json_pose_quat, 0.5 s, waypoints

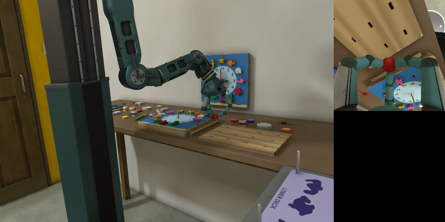R 343 228 70, 1 0 -100, -100 -10 -1, 30, tips 0 -24 136, 20 11 136, -20 11 136. Base. Camera 524 -734 325, -36 90 -22, 93 36 -6
{"arm": {"position": [0.343, 0.228, 0.070], "rotation": [0.002, -0.740, 0.672, -0.003], "gripper": 0.030, "thumb": [0.000, -0.024, 0.136], "index": [0.020, 0.011, 0.136], "middle": [-0.020, 0.011, 0.136]}, "base": [0.000, 0.000, 0.000]}

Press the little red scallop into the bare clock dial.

{"arm": {"position": [0.236, 0.239, 0.064], "rotation": [-0.001, -0.741, 0.672, 0.000], "gripper": 0.015, "thumb": [0.000, -0.017, 0.132], "index": [0.011, 0.006, 0.130], "middle": [-0.011, 0.006, 0.131]}}
